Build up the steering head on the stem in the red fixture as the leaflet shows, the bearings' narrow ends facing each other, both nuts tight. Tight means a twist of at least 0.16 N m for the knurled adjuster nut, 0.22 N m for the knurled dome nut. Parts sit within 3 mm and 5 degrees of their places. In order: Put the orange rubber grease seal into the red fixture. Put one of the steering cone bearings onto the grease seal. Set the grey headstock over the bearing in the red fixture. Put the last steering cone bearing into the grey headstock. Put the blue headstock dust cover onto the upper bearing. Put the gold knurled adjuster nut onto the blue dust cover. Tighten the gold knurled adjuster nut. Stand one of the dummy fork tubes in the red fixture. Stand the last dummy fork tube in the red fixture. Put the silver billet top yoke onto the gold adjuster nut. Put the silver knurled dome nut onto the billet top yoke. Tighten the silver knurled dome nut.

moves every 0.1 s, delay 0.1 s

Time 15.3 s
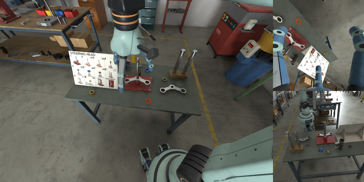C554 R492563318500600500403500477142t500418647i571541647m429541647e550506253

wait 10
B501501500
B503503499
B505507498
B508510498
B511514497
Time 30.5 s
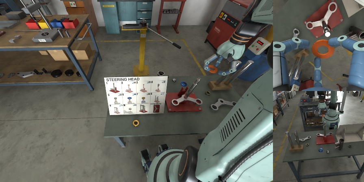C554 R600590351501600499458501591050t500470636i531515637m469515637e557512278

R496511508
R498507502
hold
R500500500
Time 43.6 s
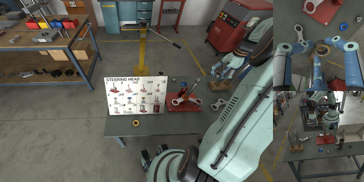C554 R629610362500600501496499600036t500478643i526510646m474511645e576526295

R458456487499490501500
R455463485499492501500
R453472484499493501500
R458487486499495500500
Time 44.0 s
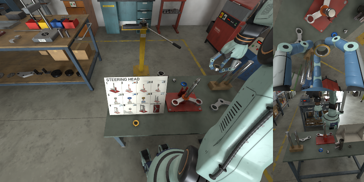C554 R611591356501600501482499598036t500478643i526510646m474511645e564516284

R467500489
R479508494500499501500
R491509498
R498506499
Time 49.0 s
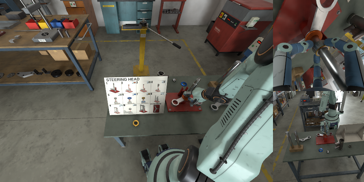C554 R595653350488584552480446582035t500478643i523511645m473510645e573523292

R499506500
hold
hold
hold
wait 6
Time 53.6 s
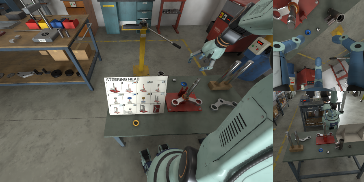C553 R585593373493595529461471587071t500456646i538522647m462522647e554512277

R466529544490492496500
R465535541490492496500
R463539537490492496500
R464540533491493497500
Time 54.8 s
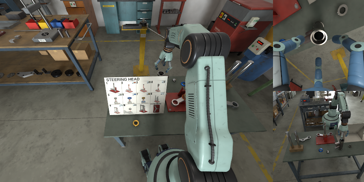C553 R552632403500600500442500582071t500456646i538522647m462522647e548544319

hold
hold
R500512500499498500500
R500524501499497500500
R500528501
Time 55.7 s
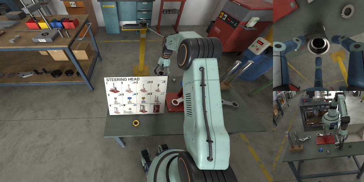C554 R552645403500600499440501580066t500460647i536520647m464521647e548550323

Rt500505500i496497500m504497500
Rt500505500i496497500m504497500
Rt500505500i496497500m505498500
Rt500501500i495498500m505498500
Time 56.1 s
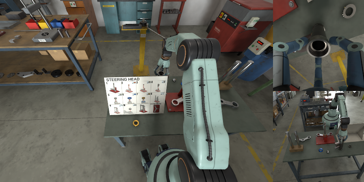C554 R552647403500600499440501580055t500465647i531518647m469518647e548550324

Rt500499500i495498500m505498500
Rt500508498i491495497m508495497
Rt500522492i476486489m524486489
R500498500t500533485i463479477m537479477
R501488499500499500500t500535482i461477473m539477473
R502476497501496501500
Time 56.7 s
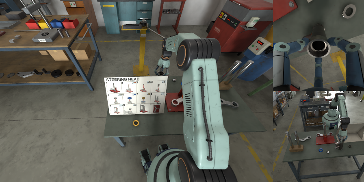C554 R552647403500600499440501580048t500468646i528516646m472516646e548550323

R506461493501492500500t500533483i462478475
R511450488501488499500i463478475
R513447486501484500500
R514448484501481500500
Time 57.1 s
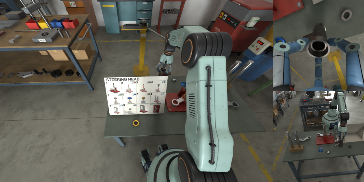C554 R555630399500600501429499570047t500469646i527516646m472516646e550539315

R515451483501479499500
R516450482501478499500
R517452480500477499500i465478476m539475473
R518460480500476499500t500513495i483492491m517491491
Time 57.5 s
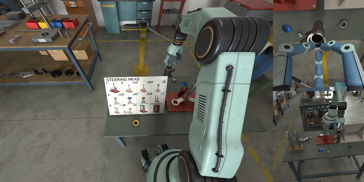C554 R561611393499600503412498548000t500491636i505502634m495502634e552530307

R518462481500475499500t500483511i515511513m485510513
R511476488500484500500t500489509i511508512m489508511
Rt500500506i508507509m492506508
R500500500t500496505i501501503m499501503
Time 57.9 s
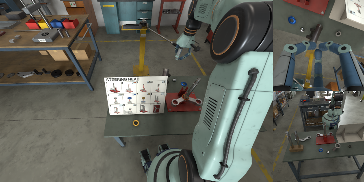C553 R567596386499600504402499518015t500482645i512507643m488507644e553523299

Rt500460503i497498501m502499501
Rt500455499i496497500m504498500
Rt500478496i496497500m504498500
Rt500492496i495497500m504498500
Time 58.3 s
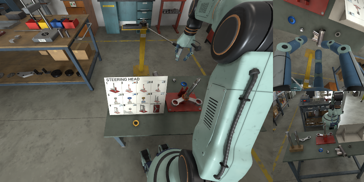C554 R567596385499600503401499517036t500452650i513507647m487507646e553523298

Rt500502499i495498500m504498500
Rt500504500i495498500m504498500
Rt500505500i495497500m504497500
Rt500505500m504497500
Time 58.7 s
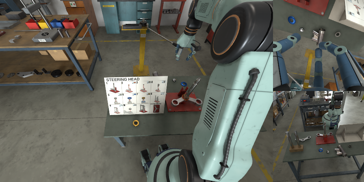C554 R567596385499600503402499517030t500449647i507504647m492505647e553523298

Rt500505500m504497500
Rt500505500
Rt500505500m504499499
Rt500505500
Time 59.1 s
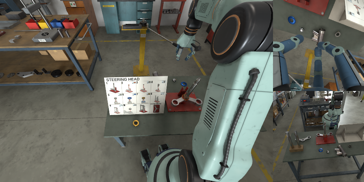C554 R567596385499600503402499517024t500454647i506502648m493503648e553523298

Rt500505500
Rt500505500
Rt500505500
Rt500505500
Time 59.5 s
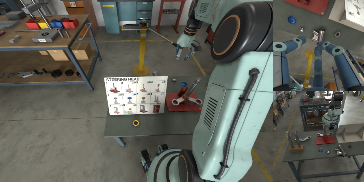C554 R567596385499600503402499517020t500460647i507502648m494503648e553523298

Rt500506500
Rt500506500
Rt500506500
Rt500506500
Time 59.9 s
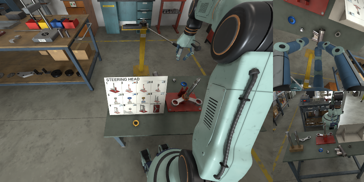C554 R567596385499600503402499517015t500467647i507502648m494503648e553523298

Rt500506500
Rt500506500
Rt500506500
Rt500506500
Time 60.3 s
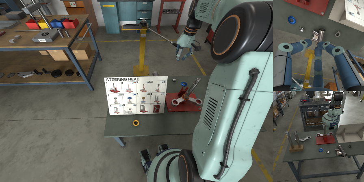C554 R567596385499600503402499517010t500475647i507502648m494503648e553523298

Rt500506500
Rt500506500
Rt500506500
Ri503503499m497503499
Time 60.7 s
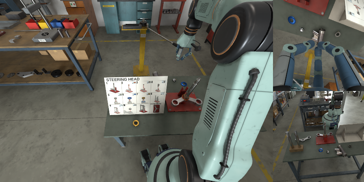C554 R567596385499600503402499517005t500482647i507502648m494503648e553523298

R498506505501508501500t500490500i516511499m484511499
R495514511502518501500t500477500i526517499m474516499
R492522517502531502500t500467500i533520500m466520500
R490526521503543503500
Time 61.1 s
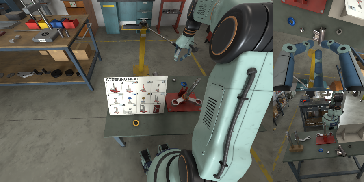C553 R566600389499600505406497535040t500470647i523514647m477513647e553526302

R490526522504550504500t500486499i515508499
R491525520504552505500
R493523518503551507500
R493521517503551508500
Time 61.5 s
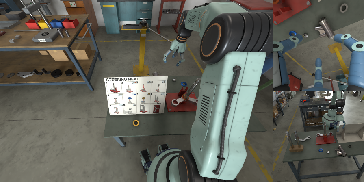C554 R562611398498599511455490588083t500450647i543524647m457525647e552531307

R492521517504552508500
R492521516503552509500
R493520515503551510500
R494520515503552511500
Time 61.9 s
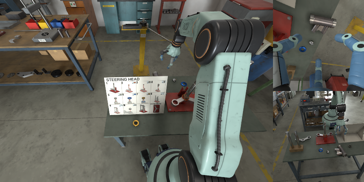C553 R559620405496598517532485594084t500450646i543525647m457525647e552535312

R494519514502550511500
R493520514502551512500
R493520515502550513500
R493520515502551514500
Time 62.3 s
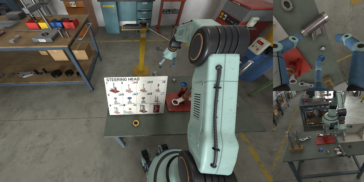C554 R556629412495597524589493545084t500450646i543525647m457525647e551540316

R494521515502551515500
R494521515502549516500
R493523516502550517500
R492525517502550518500
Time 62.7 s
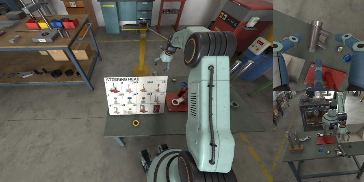C554 R553637418494595530597513480084t500450646i543525647m457525647e551544319

R492527517501549519500
R492529518501548519500
R492531518501543517500
R493531515500535515500
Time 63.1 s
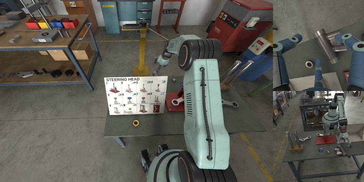C554 R550648426492593537553535423084t500450646i543525647m457525647e550552325

R495525510500520509500
R497518506501507503500
R499510502
hold
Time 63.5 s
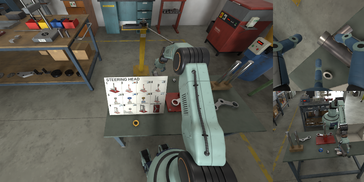C554 R548660431492591540518540410084t500450646i543525647m457525647e549562329

hold
hold
R499509504
R498518508
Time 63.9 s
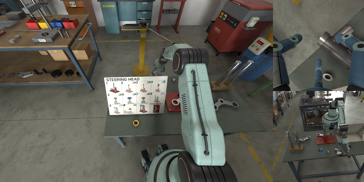C553 R548660431492591540519541411084t500450646i543525647m457525647e549562329

R498521509
R498518508500501500500
R498516507
R499515506
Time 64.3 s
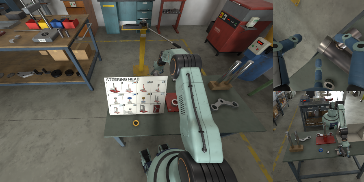C554 R547669435492592539518540410084t500450646i543525647m457525647e549570333

R499513505
R499510504
R500506503
R500502501
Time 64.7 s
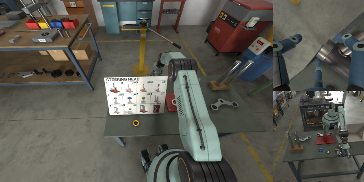C554 R547674437492592540518540410084t500450646i543525647m457525647e549576334

hold
Rt500506500i495497500m505497500
Rt500512500i489494500m510494500
Rt500512500m510494500
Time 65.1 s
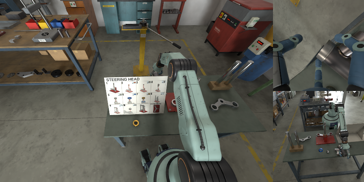C554 R547674437492591540518541410074t500455647i540522647m461523647e549577335

Rt500511500i490495500m510494500
Rt500505499i493496499m508496498
Rt500510497i484491495m515491495
Rt500516494i475486490m525486490
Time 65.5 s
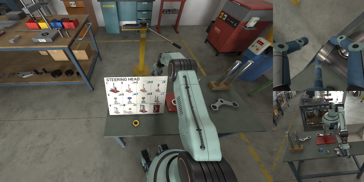C554 R547674437492591540518541410058t500465646i534519647m467519647e549577335

Rt500516494i473485489m526486489
Rt500510496
Rt500487505i497502501m501504501
Ri496506501m502508502
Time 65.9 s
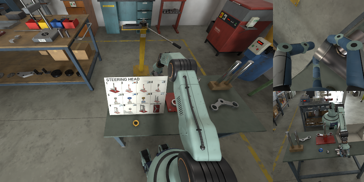C554 R547675437492591540518541410042t500481640i533511646m468510645e549577335

Rt500487505i495507501m503509502
hold
Ri493504500m505505500
Ri493503499m506504499
Ri492503499m507504499
Ri491503498
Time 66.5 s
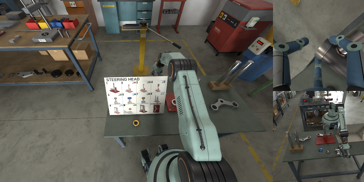C554 R547674437492591540518541411057t500466646i533517647m467518648e549577335

Rt500503500i494502499m505502499
Rt500505499i489496497m510496497
Rt500512496i480491493m520490493
Rt500518493i471486488m529485488
Rt500517493i469486486m531486486
Rt500510496i470488487m530488487
